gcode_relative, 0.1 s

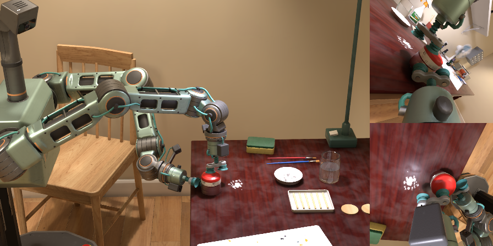R 689 -150 54, 2 -24 -97, -82 -55 13, 0. L 636 -181 30, 87 -49 -2, -39 -73 56, 0. Camera 639 -1799 1094, -2 88 -46, 100 1 -3

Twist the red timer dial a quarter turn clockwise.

T1 G91 G1 X1.6 Y-1.6 Z0.4 A-0.1 B0.0 C-4.2 S0.0
